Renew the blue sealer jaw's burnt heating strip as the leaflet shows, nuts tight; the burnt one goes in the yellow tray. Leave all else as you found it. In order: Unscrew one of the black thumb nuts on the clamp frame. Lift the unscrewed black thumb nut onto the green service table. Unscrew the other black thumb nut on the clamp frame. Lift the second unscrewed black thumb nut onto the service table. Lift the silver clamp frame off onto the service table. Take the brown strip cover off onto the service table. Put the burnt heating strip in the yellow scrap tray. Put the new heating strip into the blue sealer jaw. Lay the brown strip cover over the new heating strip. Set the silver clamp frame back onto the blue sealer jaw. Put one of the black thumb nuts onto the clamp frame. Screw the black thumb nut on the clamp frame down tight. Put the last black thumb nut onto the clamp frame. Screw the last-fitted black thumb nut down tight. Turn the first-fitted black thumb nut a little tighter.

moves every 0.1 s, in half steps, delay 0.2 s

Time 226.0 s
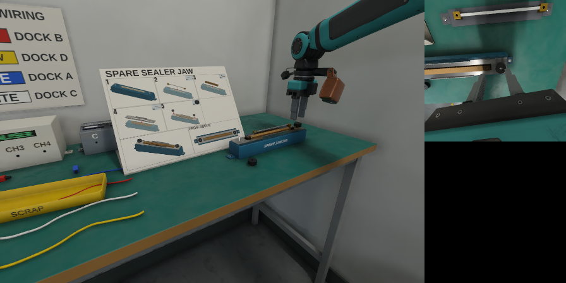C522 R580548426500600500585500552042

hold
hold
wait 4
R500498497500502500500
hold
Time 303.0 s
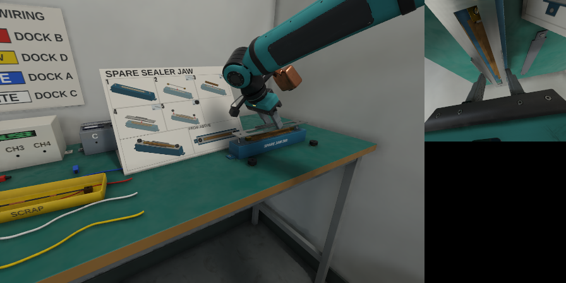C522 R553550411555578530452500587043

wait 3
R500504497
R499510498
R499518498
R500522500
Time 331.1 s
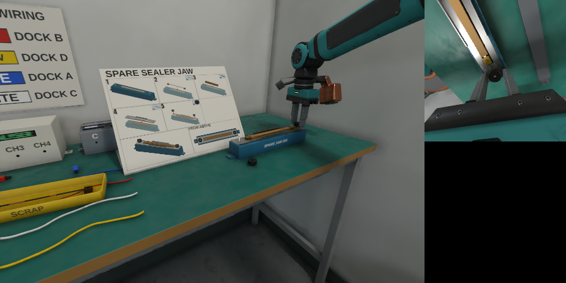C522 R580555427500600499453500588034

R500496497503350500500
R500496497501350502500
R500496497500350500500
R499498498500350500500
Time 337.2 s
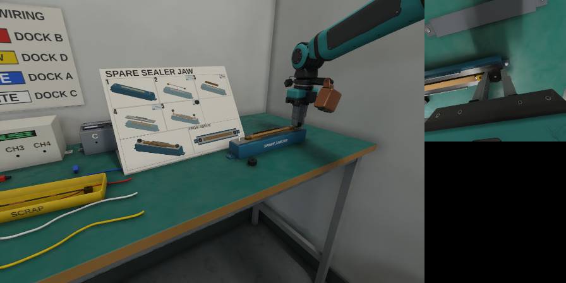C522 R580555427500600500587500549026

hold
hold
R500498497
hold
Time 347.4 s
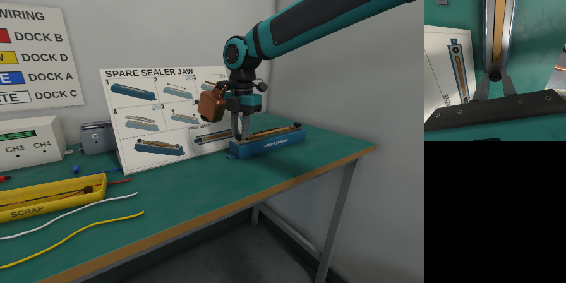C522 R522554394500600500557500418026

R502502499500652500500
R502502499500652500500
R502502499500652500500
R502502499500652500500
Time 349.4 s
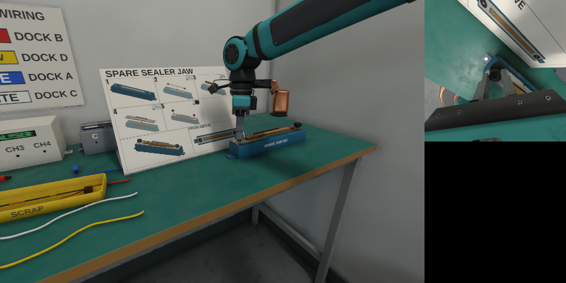C522 R521554394500600500531500595026

hold
hold
hold
hold
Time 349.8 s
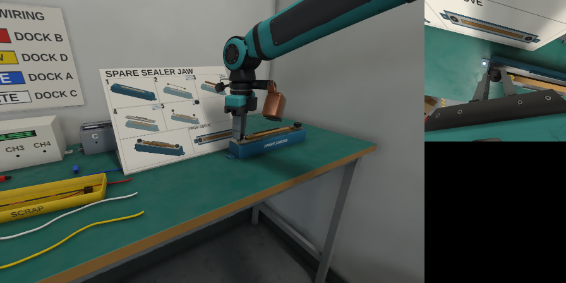C522 R521554394500600500555500583026

R503500498500494500510
R503500498500480500508
R503500498500442500500
R502498499500402500500
R500498500500370500500
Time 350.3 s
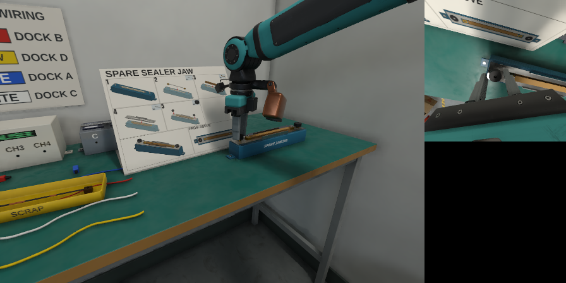C522 R522554394500600500551500586034

R500498500500356500500
R502498499500352500500
R502498499502350499500
R502498499502350499500
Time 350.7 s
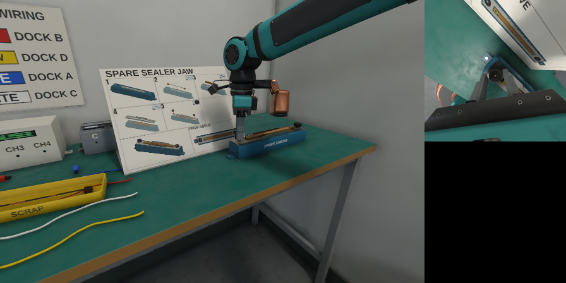C522 R522554394500600500487500599034

R502498499500350500500
R502498499500350500500
R502496499500350500500
R502496499501350502500
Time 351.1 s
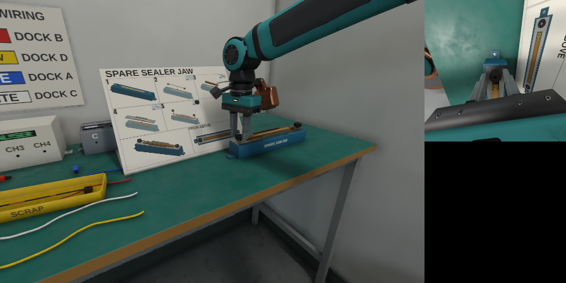C522 R522554394501600500419501558034

R502496499501350502500
R502498499498350501500
R502498499500350500500
R502498499500350500500
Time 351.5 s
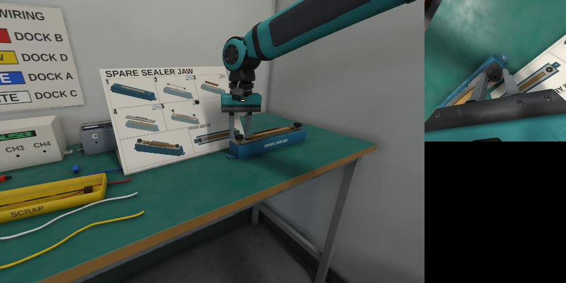C522 R522554394500600500404500471034

R502498499500352500500
R502496499498352501500
R502498499498350501500
R502498499498350501500
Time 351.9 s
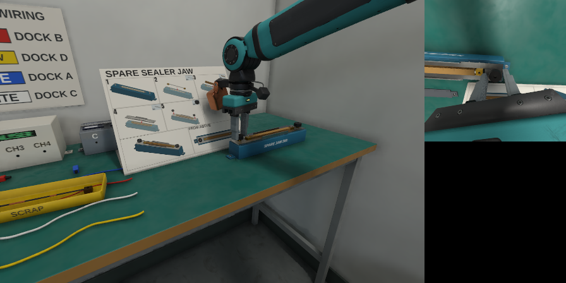C522 R522554394501600500446501416034

R502498499500350500500
R502498499500350500500
R502496499500350500500
R502496499498350501500
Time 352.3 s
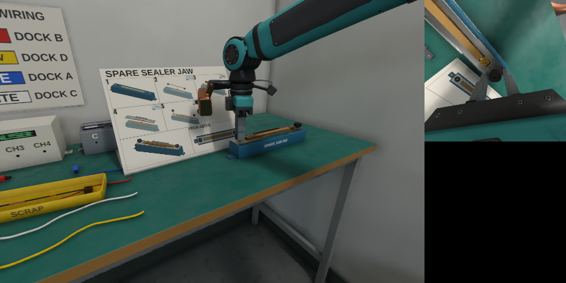C522 R522554394500600500524500403034

R502496499498350501500
R502498499500350500500
R500498500500350500500
R500498500500350500500
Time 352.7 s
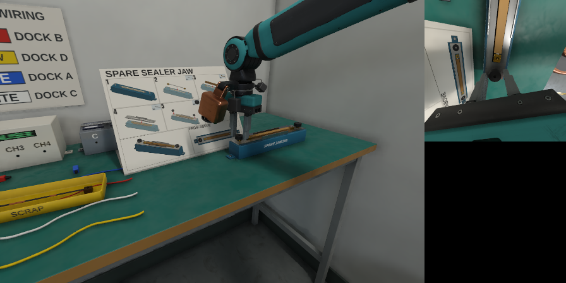C522 R522554394500600500592500460034

R500498500499358498500
R502498499499396498500
hold
R502498499500476500500
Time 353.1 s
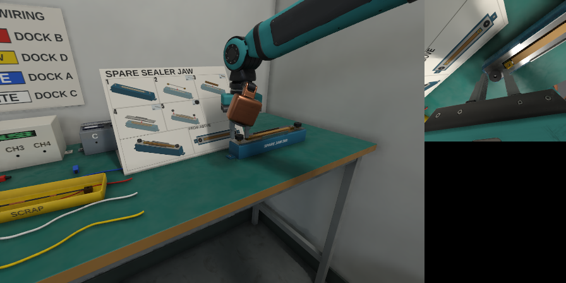C522 R522554394500600500596500528034

hold
hold
hold
R502498499500508500483
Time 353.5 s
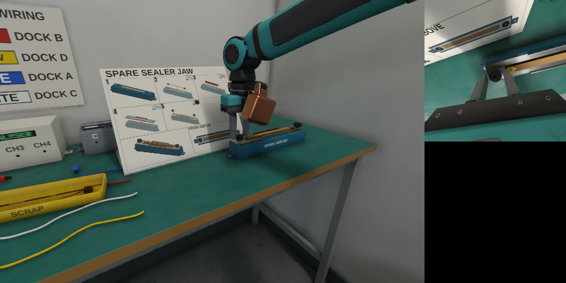C522 R522554394500600500590500545034

R502498499500522500500
R502498499500560500500
R502498499500600500500
R502498499500630500500
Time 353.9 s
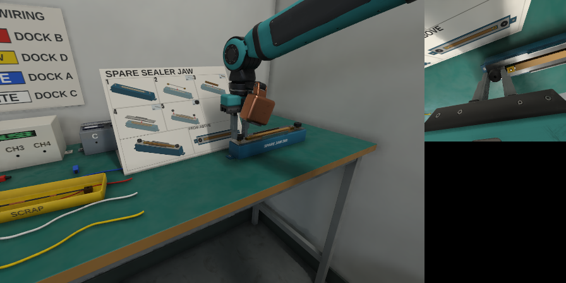C522 R522554394500600500594500535026

R502498499500644500500
R502498499500648500500
R502498499502648499500
R502498499502650499500
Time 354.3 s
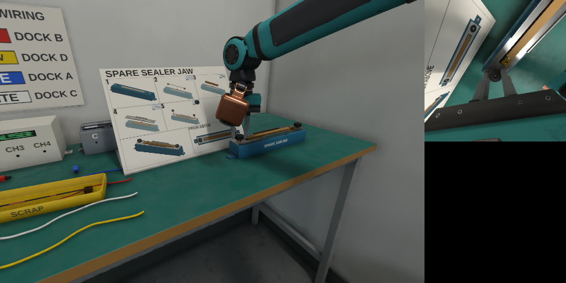C522 R522554394500600500593500464026

R502498499500650500500
R502498499500650500500
R502498499500650500500
R502498499500650500500
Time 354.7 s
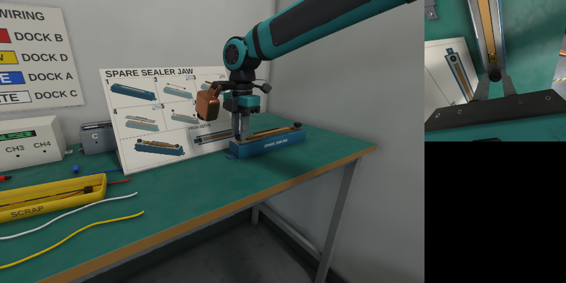C522 R522554394500600500538500408026

R502498499500650500500
R502498499500650500500
R502498499500650500500
R502498499500650500500
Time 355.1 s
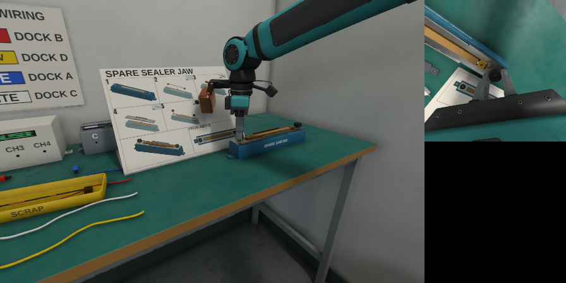C522 R522554394500600500459500409026

R502498499500650500500
R502498499500650500500
R502498499500650500500
R502498499500650500500
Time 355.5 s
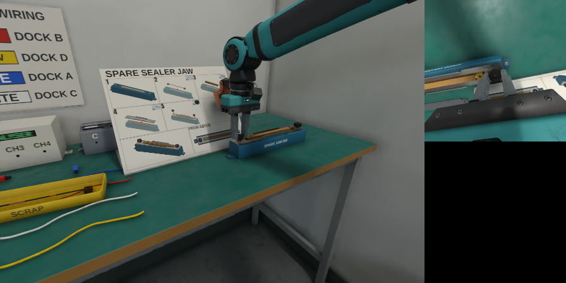C522 R522554394500600500403500477026

R502498499500650500500
R502498499500650500500
R502498499500650500500
R502498499500650500500
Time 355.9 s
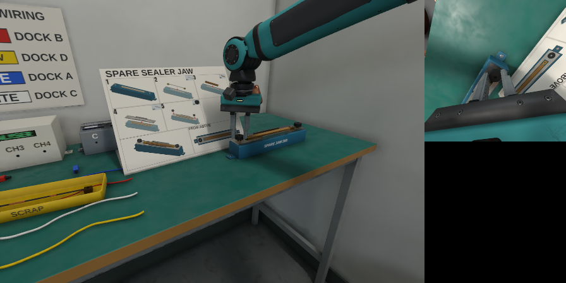C522 R522554394500600500411500546026

R502498499500650500500
R502498499500648500500
R502498499500648500500
R502498499500650500500
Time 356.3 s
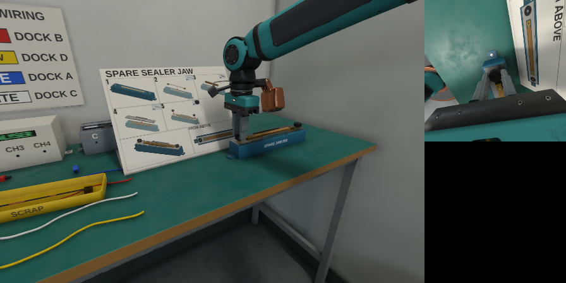C522 R522554394500600500472500596026

R502498499500642500500
R502498499500606500500
hold
hold
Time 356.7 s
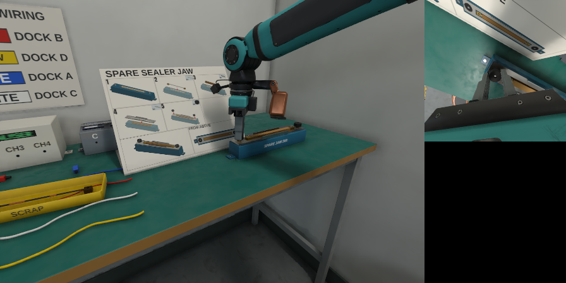C522 R522554394500600500546500589026

hold
R502498499500502500500
hold
hold
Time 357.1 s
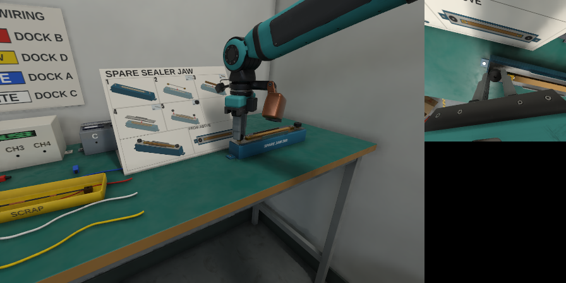C522 R522554394500600500555500583026

R502498499500492500510
R502498499500478500508
R502498499500440500500
R502496499500402500500
R502496499500372500500
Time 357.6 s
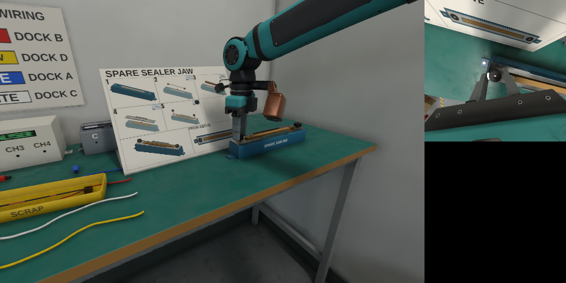C522 R522554394500600500541500591034

R502496499500358500500
R502498499500352500500
R502498499500350500500
R502498499500350500500
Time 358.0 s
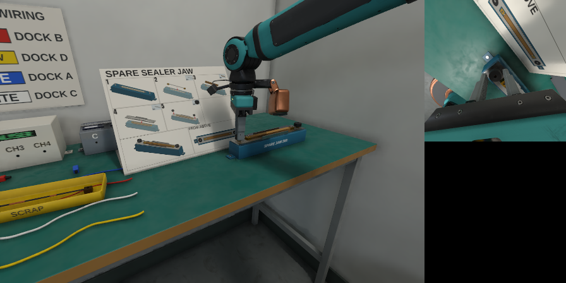C522 R522554394500600500477500597034

R502498499500350500500
R502498499501350502500
R502498499501350502500
R502498499501350502500
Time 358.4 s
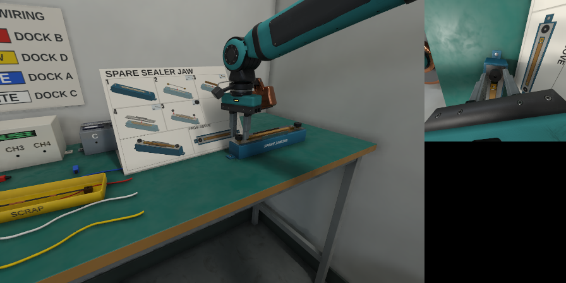C522 R522554394500600499413501550034

R502498499500350500500
R502498499500350500500
R502498499500350500500
R502496499500350500500
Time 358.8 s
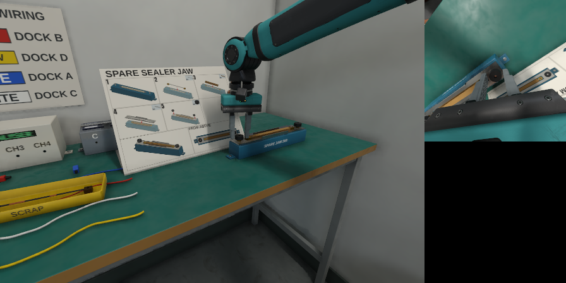C522 R522554394501600500404500471034

R502496499500350500500
R502498499498350501500
R502498499498352501500
R502498499498352501500
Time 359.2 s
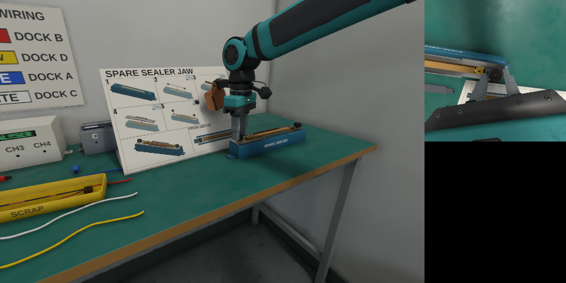C522 R522554394501600500465500406034

R502498499498352501500
R502498499500350500500
R502498499500350500500
R502498499500350500500
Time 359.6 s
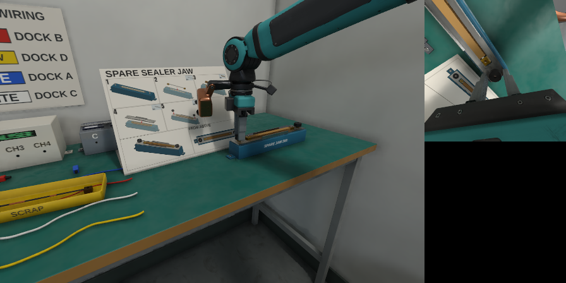C522 R522554394500600500543500410034

R502498499500350500500
R502498499498350501500
R500498500500350500500
R500498500499350498500
